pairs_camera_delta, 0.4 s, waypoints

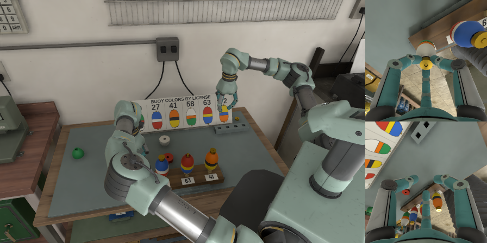R 194 -72 1085, -4 77 63, 46 58 -68, 37, tips 0 -27 147, 23 13 147, -23 13 147. L -192 155 907, -4 77 63, 97 -13 22, 22, tips 0 18 146, 16 -10 145, -17 -10 146. Base. Camera 890, 3 -77 -63

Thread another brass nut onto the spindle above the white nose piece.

R: position x=+65 y=-65 z=+65 rotation rx=+0.3 ry=-2.0 rz=-2.1 grip=+1 thumb thumb_x=+0 thumb_y=+0 thumb_z=+0 index index_x=+0 index_y=+0 index_z=+0 middle middle_x=+0 middle_y=+1 middle_z=+1 | L: position x=+0 y=+2 z=+1 rotation rx=-1.7 ry=+37.4 rz=+30.0 grip=-15 thumb thumb_x=-1 thumb_y=-12 thumb_z=-5 index index_x=-14 index_y=+10 index_z=-8 middle middle_x=+16 middle_y=+9 middle_z=-8 | base forward=+0 left=+0 turn_left=+0.0
